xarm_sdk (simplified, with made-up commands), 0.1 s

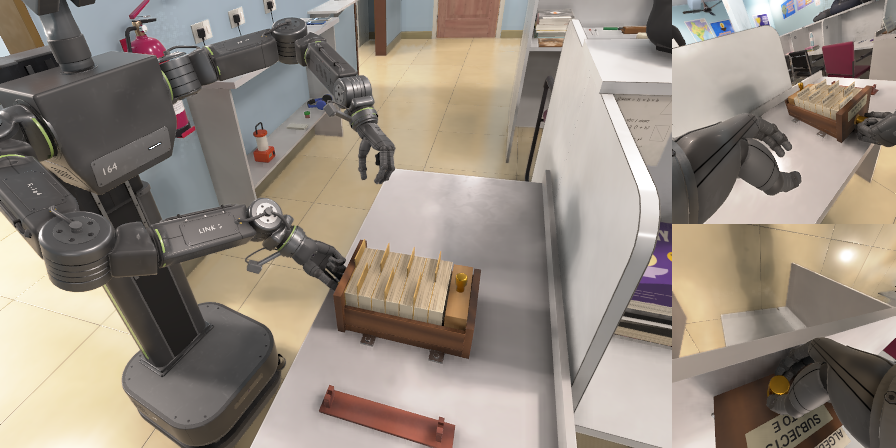R 633 15 28, 92 -24 -31, -5 73 -69, 23, tips 12 20 105, 20 56 105, 6 56 106, -8 34 55, -18 33 50. L 585 248 140, 2 -43 -90, -99 15 -9, 28, tips 12 -19 104, 20 -59 105, 5 -59 106, -8 -34 55, -17 -32 50. Base. Camera 962 -442 598, -46 66 -59, 85 52 -8
right.set_servo_cartesian([633.2, 15.2, 28.2, -114.4, 41.0, -121.0])
right.set_gripper_position(247)
right.move_thumb(12.3, 20.1, 104.7)
right.move_index(19.9, 56.0, 105.4)
right.move_middle(5.6, 56.2, 105.6)
right.move_ring(-8.3, 34.1, 54.9)
right.move_little(-18.1, 33.0, 50.2)
left.set_servo_cartesian([584.6, 248.1, 139.9, -174.5, -24.8, -100.8])
left.set_gripper_position(290)
left.move_thumb(12.3, -19.1, 104.3)
left.move_index(19.7, -59.2, 104.9)
left.move_middle(5.0, -59.3, 105.6)
left.move_ring(-8.0, -34.0, 55.0)
left.move_little(-17.5, -32.5, 50.0)
base.move(0.0, 0.0, 0.0)

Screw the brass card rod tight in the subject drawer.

right.set_servo_cartesian([633.8, 14.7, 27.8, -127.3, 49.2, -130.2])
right.set_gripper_position(67)
right.move_thumb(13.8, 32.2, 101.7)
right.move_index(19.4, 52.7, 103.8)
right.move_middle(5.1, 52.3, 103.0)
right.move_ring(-8.3, 34.1, 52.9)
right.move_little(-17.6, 33.0, 48.2)
left.set_servo_cartesian([584.7, 248.2, 139.8, -174.5, -24.8, -100.7])
left.set_gripper_position(291)
left.move_thumb(12.4, -18.4, 104.2)
left.move_index(19.7, -58.8, 104.9)
left.move_middle(5.0, -59.4, 105.6)
left.move_ring(-8.1, -33.9, 54.7)
left.move_little(-18.1, -32.5, 49.3)
base.move(0.2, -0.1, 0.0)
